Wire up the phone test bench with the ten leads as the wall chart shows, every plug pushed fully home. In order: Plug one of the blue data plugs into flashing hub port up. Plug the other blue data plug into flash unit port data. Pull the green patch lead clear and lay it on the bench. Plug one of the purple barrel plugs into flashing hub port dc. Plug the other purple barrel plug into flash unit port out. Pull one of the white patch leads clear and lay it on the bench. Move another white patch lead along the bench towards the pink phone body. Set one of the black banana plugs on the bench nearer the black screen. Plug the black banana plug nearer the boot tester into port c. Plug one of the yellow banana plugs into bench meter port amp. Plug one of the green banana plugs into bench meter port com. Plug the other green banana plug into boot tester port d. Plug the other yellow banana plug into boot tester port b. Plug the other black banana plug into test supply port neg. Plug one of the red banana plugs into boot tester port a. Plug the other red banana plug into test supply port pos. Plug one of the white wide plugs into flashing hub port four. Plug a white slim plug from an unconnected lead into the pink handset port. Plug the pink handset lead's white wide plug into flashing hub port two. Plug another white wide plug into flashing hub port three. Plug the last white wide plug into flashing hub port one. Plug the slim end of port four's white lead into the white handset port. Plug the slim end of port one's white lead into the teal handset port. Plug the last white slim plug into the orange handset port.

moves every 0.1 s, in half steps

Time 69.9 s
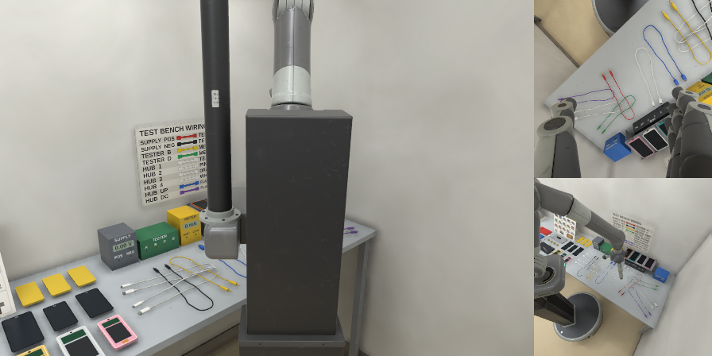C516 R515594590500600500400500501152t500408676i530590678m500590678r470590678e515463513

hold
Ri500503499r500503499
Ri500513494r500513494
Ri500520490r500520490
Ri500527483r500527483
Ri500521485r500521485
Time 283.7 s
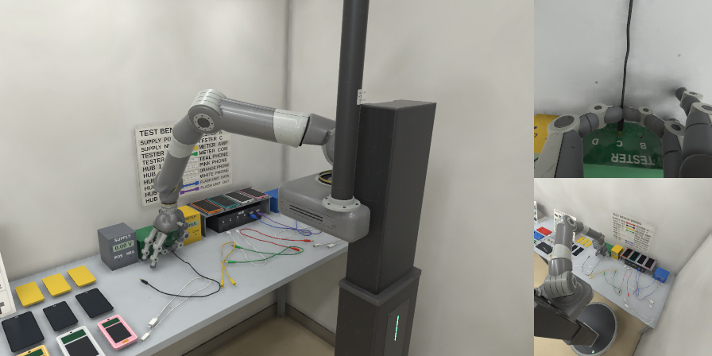C516 R410669574496600504431500428000t500488658i530594676m500507660r470594676e459530519

R495494503
R493486504
R493484504
R493486504
hold
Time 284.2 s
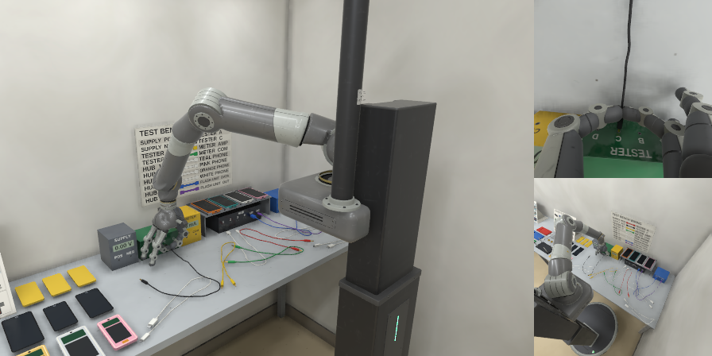C516 R410667573497600503431500428000t500488658i530594676m500507660r470594676e459529519

R495492505
hold
hold
R492496508503496505500
R489496512506490508500
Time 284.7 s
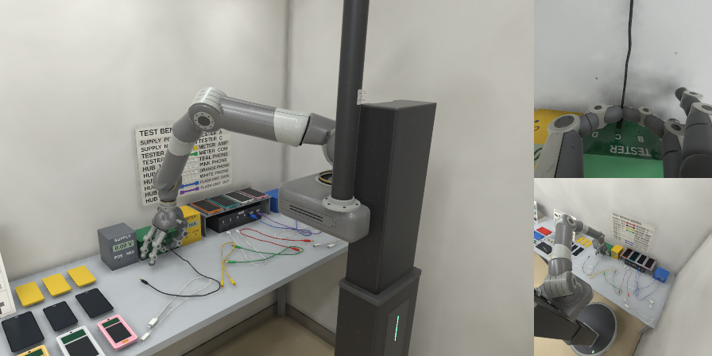C516 R409667574495600504432500426000t500487658i530594676m500507660r470594676e459529519

R488496513508488508500
R484494514508490508500
R481492518505494505500
R476490521
R476490521
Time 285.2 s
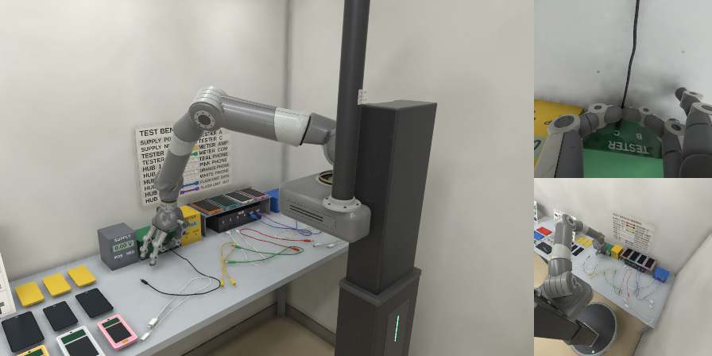C516 R408667575492599507437500422000t500487659i530594676m500507660r470594676e459528519

R477490519
hold
R477490519503500505500
hold
hold
R476490521
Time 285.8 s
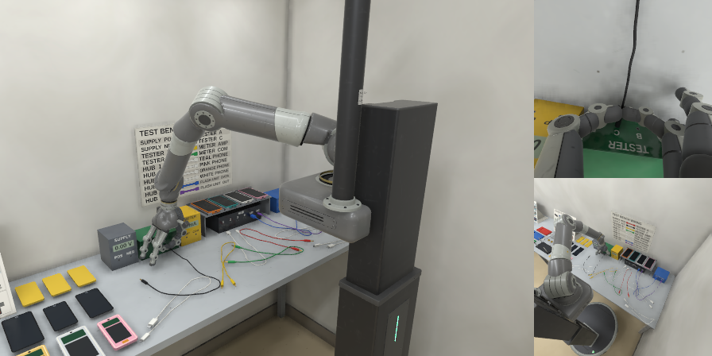C516 R408667575492599507437500422000t500487659i530594676m500507660r470594676e459528519

R473490524
R473488526
Rt500508495i500501500m500489494r500502500
R473488526t500507495i500504499r500505498
Rt500505497i500506497m500492496r500506497
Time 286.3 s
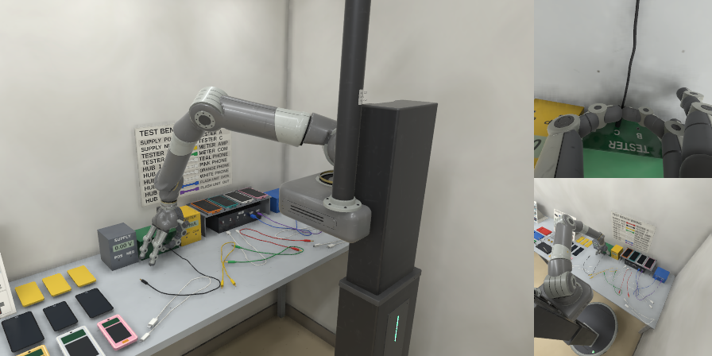C516 R408667575492599507437500422000t500487659i530596675m500507660r470597675e459529519

Rt500504497i500509495m500494497r500509495
Ri500511494r500511494
R474488522i500509495m500495497r500509495
R485488511t500500498i500509494m500500499r500509495
R496488501t500492500i500512491m500510500r500512492
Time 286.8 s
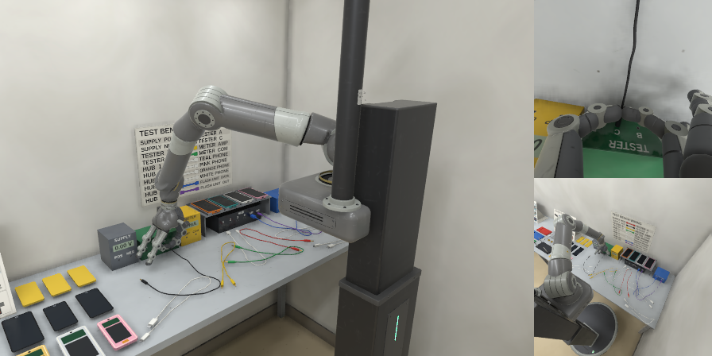C516 R408667575491599507437500422000t500486659i530611667m500507659r470612667e459528519

R499490498t500487499i500513490m500517500r500514490
Rt500487500i500511492r500510492
R501498498t500491500i500506496r500505495
R503498495t500496500i500502498
R511486488r500502498
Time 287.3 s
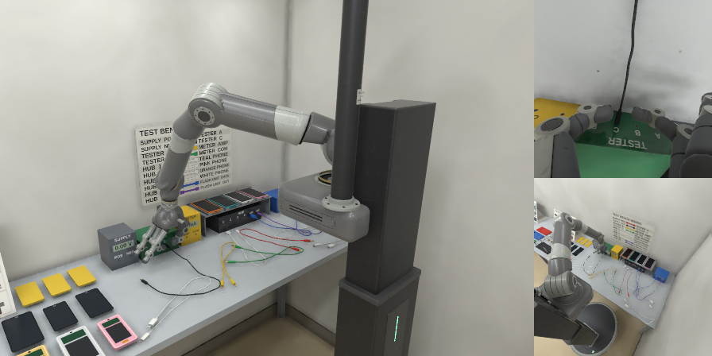C516 R408666575490599508437500422027t500473658i530624658m500524660r470621660e460526518

R520474480500496500500t500500499r500505496
R534470474498480499500t500501500e518446503
R548470467499462498500r500503497e525434515
R557476465497446497500e527438522
R559486464497434497500e527448530
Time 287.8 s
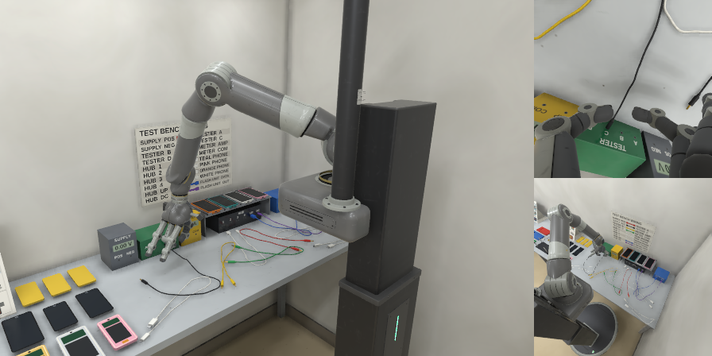C516 R420658566489599503467499406027t500473658i530624657m500524660r470625657e465511519

R559494464497430495500e526456534
R559496464497428495500
R559496464499428496500
R559498464499430496500
R559500464499430496500
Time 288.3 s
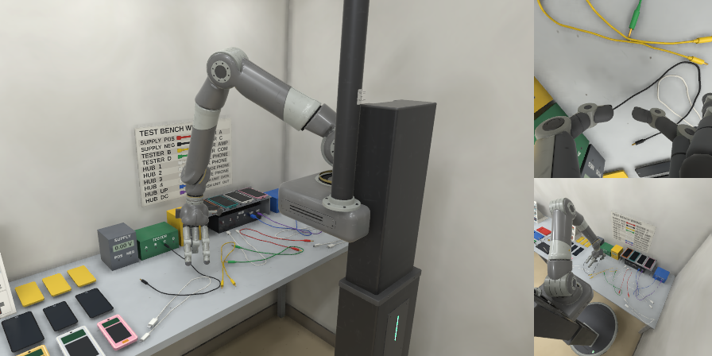C516 R437657555493600496535499406027t500474658i530624657m500524660r470625657e472500527

R559500466500430494500
R559500464500430494500e515480512
R558500461501430496500e513482505
R559504464501430496500e506488485
R560506462502430494500e500492477
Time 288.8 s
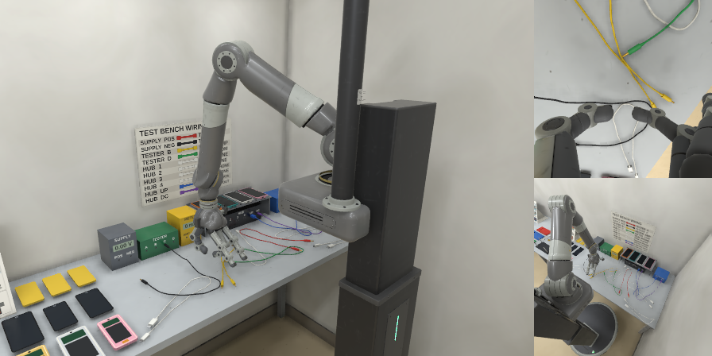C516 R453658545501600495587497450027t500474658i530624657m500524660r470625657e476495529

R558510461503430497500e498496477
R557514463503432497500e495500478
R554518467503436497500e494504484
R547518471502446499500e494506492
R537516477502464499500
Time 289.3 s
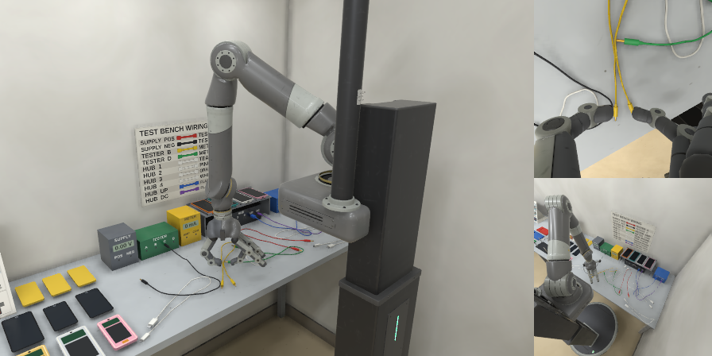C516 R467662536504600500600496504027t500474658i530624657m500524660r470625657e475495525

R529514483502480499500
R517508490500492500500
R505502497
R499500502500500500500
R498500499
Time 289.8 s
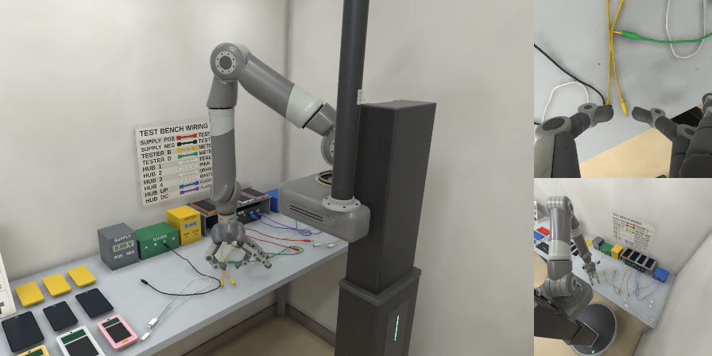C516 R471664534505600501599495513027t500474658i530624657m500524660r470625657e475496526

hold
R500500500t500504500m500496500
R502510501t500501499i500499501m500498499r500499501
R502524501500502500500t500503498i500496504m500495498r500494505
R500538500t500499500i500501500m500500501r500500501
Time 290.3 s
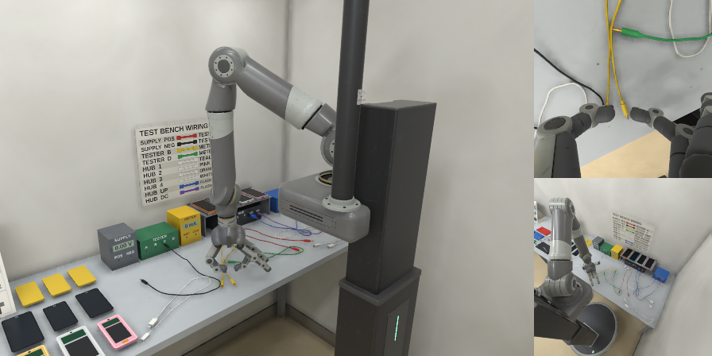C516 R471667533505600501599495512021t500476657i530623659m500520659r470622659e474499528

R500546500500502500500t500501500i500499501m500498500r500499501
R500540500t500502501i500502498m500499501r500503497
R502528501t500501500i500500499m500498500r500501499
R499514502t500503499i500497503m500496498r500497503
R501506498t500503499i500492506m500493497r500492506
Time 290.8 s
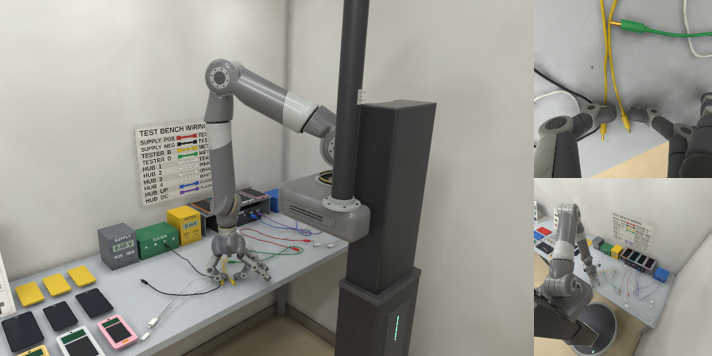C516 R471675534505600501599495512017t500478656i530623658m500518659r470623658e470507533

Rt500503500
Rt500499502i500504496m500503502r500504496
Rt500497503i500508494
R502502499t500496504i500506495r500506495
Ri500502498r500503498
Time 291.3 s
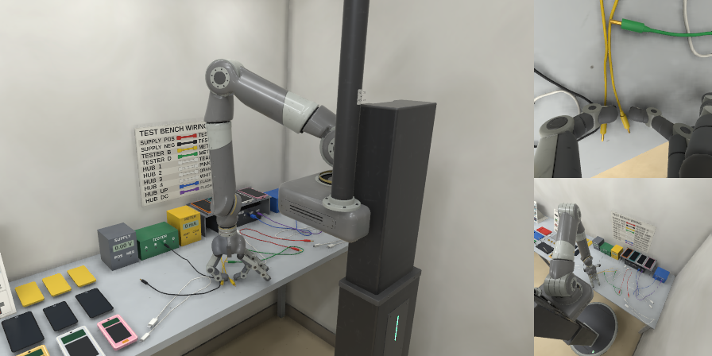C516 R471675534504600501599496511015t500480657i530624658m500519660r470624657e470507534

hold
Rt500496503
Rt500496503
hold
Rt500495504
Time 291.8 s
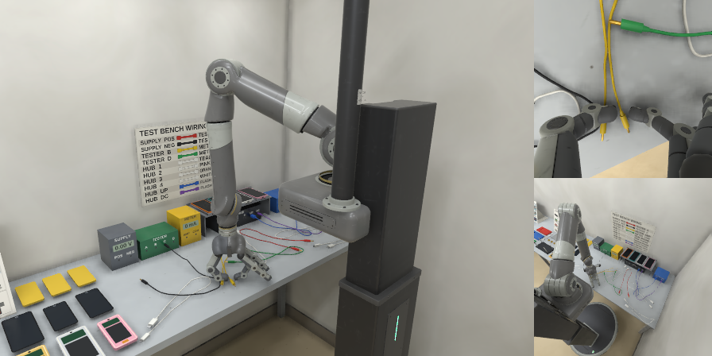C516 R471675534504600501599496511016t500479657i530625657m500519660r470625657e470507534

hold
hold
hold
Rt500495503
hold
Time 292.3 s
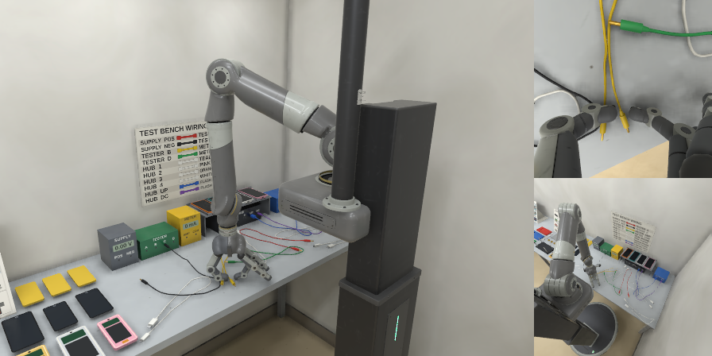C516 R471675534504600501599496511016t500479658i530625657m500519660r470625657e471507534

hold
hold
Rt500494504
hold
R497504497
Rt500503502m500496501
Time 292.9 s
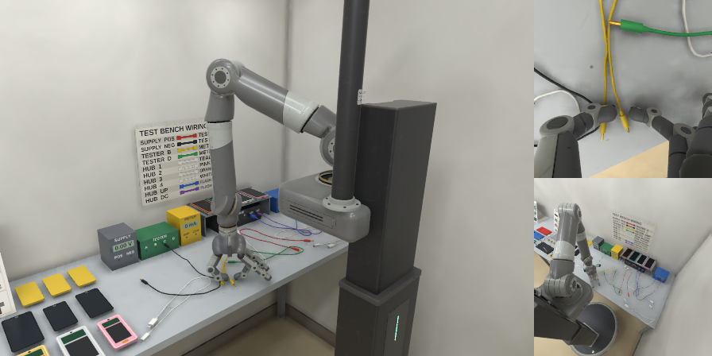C516 R471675534504600501599496511017t500479658i530625657m500519660r470625657e471507534

R495506497t500504500
Rt500504500m500495500
Rt500503500m500494499
Rm500494500
Rt500502501m500495500
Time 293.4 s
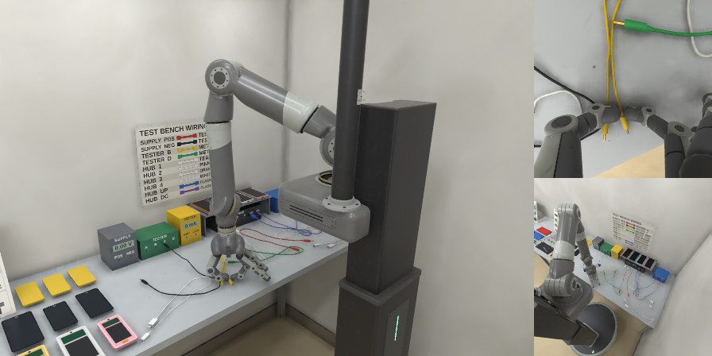C516 R470675534504600501599496512002t500485657i530625657m500511660r470625657e470507533

Rt500503501m500495500
Rt500503501m500495500
R502502499t500498501m500499500
Rt500501500i500499502m500496498r500499501
Rt500502499i500496504m500494496r500496503
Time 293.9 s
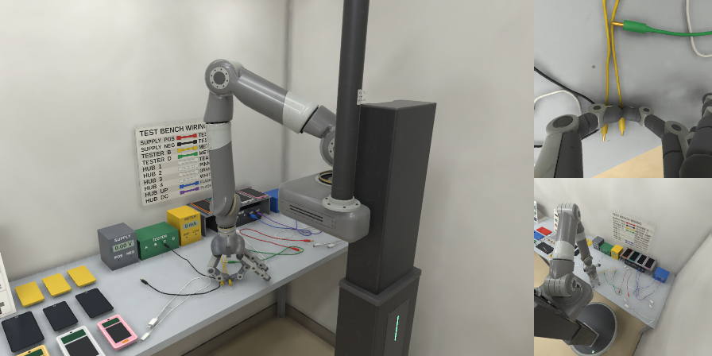C516 R470675534504600501599496512000t500487657i530624657m500508661r470624657e470507533

Ri500493506r500494505
Ri500493506r500494505
Ri500492506r500492506
Ri500493505r500493506
Ri500494504r500494504
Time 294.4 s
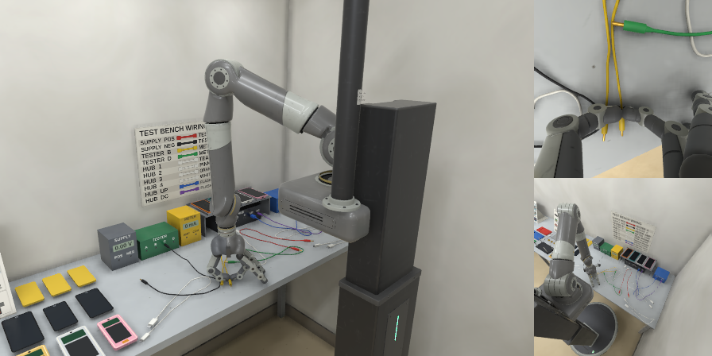C516 R470675534504600501599496512000t500487657i530613666m500507660r470614666e470507533

Ri500495503
hold
R501500498i500496503r500496502
R501494498
R501486498r500497502
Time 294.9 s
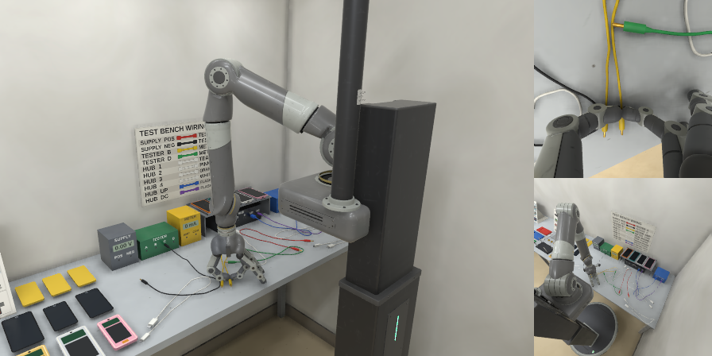C516 R470675533505600501599495512000t500487657i530610668m500507660r470610668e470507532

R500478500i500497501r500497502
R502472501i500498501m500496498r500497502
R500468500
R500468500
R500474500r500501500
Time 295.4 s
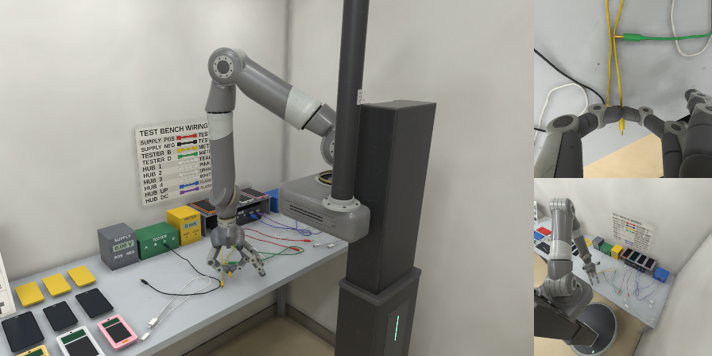C516 R470667533505600501599495512000t500487657i530607670m500507660r470606670e473499528

R500484500r500501500
R500492500
hold
hold
hold
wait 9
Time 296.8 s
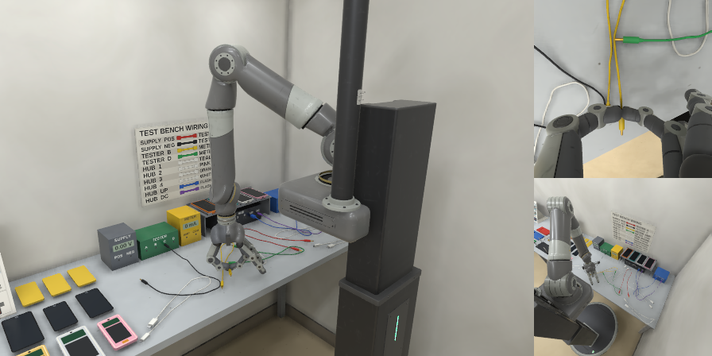C516 R470665533505600501599495512000t500487657i530607670m500507660r470608670e474497526

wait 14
Ri500501500r500500499
hold
hold
Ri500501499
Ri500502498
Ri500501499
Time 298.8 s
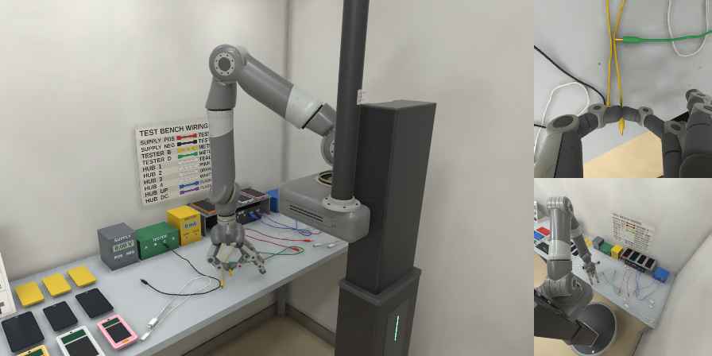C516 R470665533505600501599495512000t500487657i530608669m500507660r470607669e474497526

R500498500i500499501r500500501
R498484499499504498500i500496502m500495497r500498502
R496468499499510498500i500497502r500497502
R494446498501522498500i500498501
R494428498501532496500i500499500
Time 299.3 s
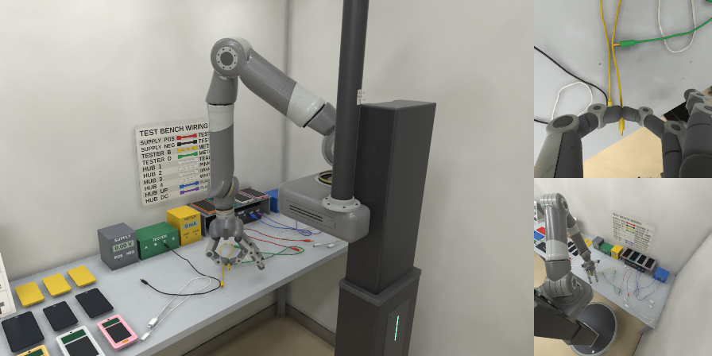C516 R470659533506600500600494506000t500487657i530606671m500507660r470605671e477491519

R488414497499540496500i500500499r500501499
R486406496499546496500t500503499i500502499r500502499
R488402497497548495500m500494497
R488402497498548493500t500504498
R488402499498548493500m500493496
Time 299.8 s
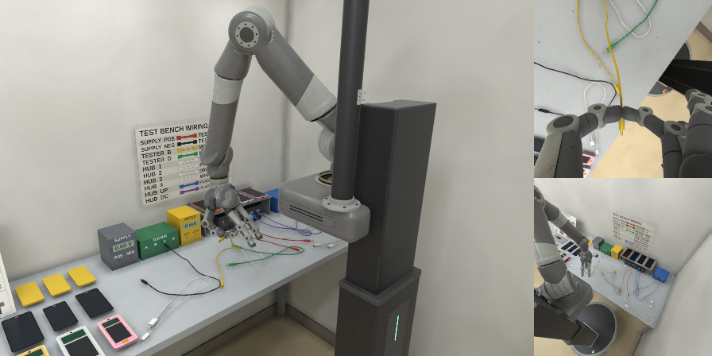C516 R466631532509599495591490461000t500487657i530607670m500507660r470607670e492476500

R488404497497548495500t500505498i500499501m500492495r500499500
R490410499497544495500t500504498i500498501m500493496
R489424501497538495500t500503499i500501499m500495497r500502499
R487450503497530497500i500504497r500504498
R486478507499524498500i500505497r500505497
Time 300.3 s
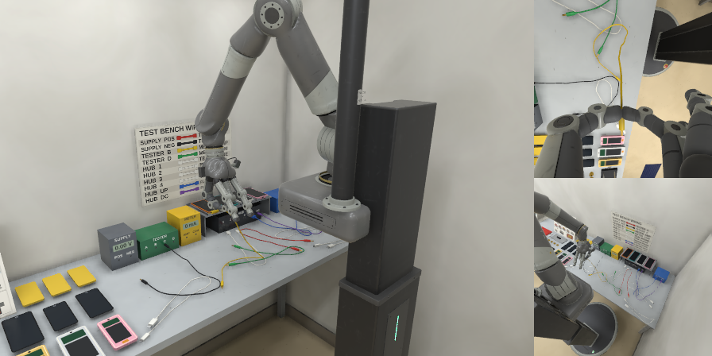C516 R463609531508599488569486429000t500487658i530608669m500507660r470609669e506466497

R489514512499524498500i500504498m500494497
R490548514499530498500t500504498i500501499m500493496r500501499
R492574516496536499500i500498501r500498501
R494588517496544499500t500505497m500492495r500497502
R493594519496548501500i500496502m500491494r500496502
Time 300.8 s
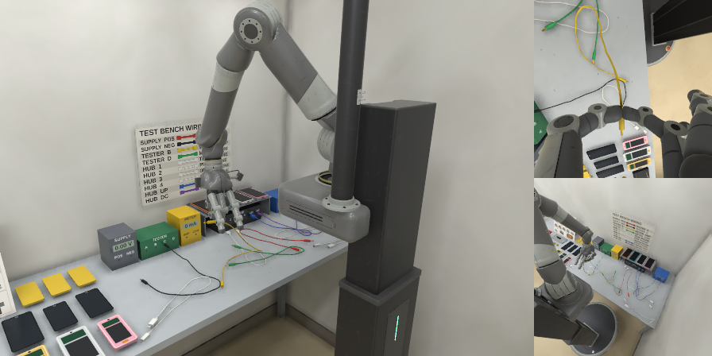C516 R461624535506598483543482411000t500487658i530610668m500507660r470609668e491476500

R493596519496548501500i500495503r500496503
R492594523496548501500t500503499i500498502m500494497r500498501
R488590530495548503500i500502499r500502499
R480578546495548503500i500504497r500505497
R471560565495550503500i500504497
